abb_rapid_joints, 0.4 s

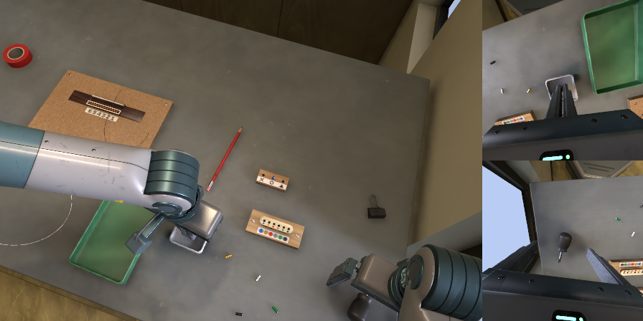R joints 41 7 -15 77 16 -116 14, 690 -214 40, 0 0 -100, 0 100 0, 128. L joints 75 27 -98 87 -103 74 -114, 635 133 16, 0 0 -100, -5 100 0, 4. Torso joints 766. Camera 520 -29 716, 39 20 -90, 51 -86 3
T_ROB_R: MoveAbsJ [41.5,6.8,-14.6,77.1,16.2,-115.8,14.0], vmax, fine, tool0;
T_ROB_R: g_MoveTo 128.0;
T_ROB_L: MoveAbsJ [75.2,26.9,-98.3,86.6,-103.0,74.2,-114.4], vmax, fine, tool0;
T_ROB_L: g_MoveTo 3.8;
Set_torso [766.2];

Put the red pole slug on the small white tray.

T_ROB_L: MoveAbsJ [75.1,26.9,-98.3,86.5,-102.9,74.3,-114.5], vmax, fine, tool0;
T_ROB_L: g_MoveTo 18.8;
